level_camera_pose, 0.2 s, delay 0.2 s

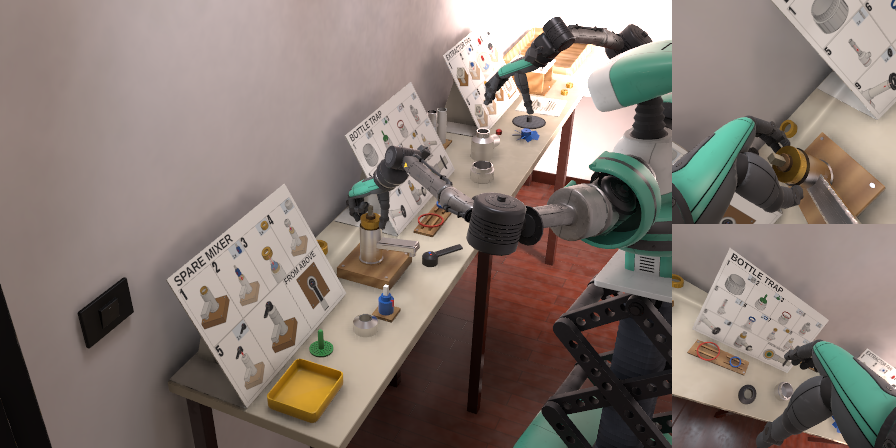R 411 748 1820, 0 100 0, -78 0 62, 96, tips 15 -12 123, 21 106 124, 4 106 125, -13 107 122, -28 104 102. L 51 927 1575, -1 100 -1, 75 0 -66, 53, tips 15 -13 125, 24 -81 126, 6 -80 125, -10 -40 66, -21 -39 60. Camera 1071, -2 51 86, 100 3 0
R603687705500600500422500562096t500500500i500500500m500500500r500500500l500500500 L513732644499600499575500434053t500500500i500500500m500500500r500500500l500500500

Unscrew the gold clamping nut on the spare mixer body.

L512732644499600499509499400053
